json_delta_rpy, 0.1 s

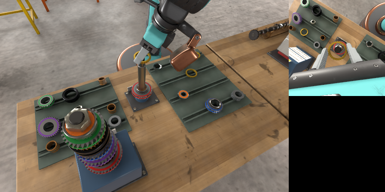R 650 -293 241, -29 -35 -89, -77 64 0, 55. Camera 1014 -424 559, -54 21 -82, 34 94 1

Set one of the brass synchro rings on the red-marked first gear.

{"arm": {"position": {"x": 0.0, "y": -0.4, "z": -12.8}, "grip": 0.46}}
